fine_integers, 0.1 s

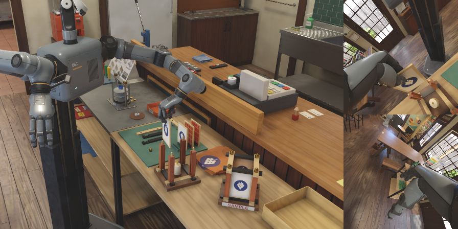R 417 -504 554, 0 0 -100, 64 -77 0, 96, tips 17 -13 122, 29 106 123, 6 107 125, -18 107 121. L 500 121 357, -3 -1 -100, 64 77 -2, 0, tips 16 -37 124, 24 -54 125, 6 -54 124, -13 -42 56. Base. Camera 1274 -1203 1149, -44 78 -45, 87 50 2
41725,-50445,55359,29522,10623,-38,9600,1686,-1269,12194,2906,10596,12350,560,10699,12461,-1797,10679,12108,50036,12143,35700,-10608,-29348,253,35,1622,-3726,12374,2409,-5405,12517,560,-5416,12406,-1350,-4217,5648,0,0,0

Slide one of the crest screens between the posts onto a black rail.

41668,-50289,55443,29517,10623,-34,9600,1682,-1267,12195,2905,10594,12350,560,10697,12462,-1797,10676,12109,50101,12048,34317,-10628,-29421,246,0,1951,-5931,11512,2314,-4060,11952,560,-4527,11928,-1328,-4142,5699,0,0,4
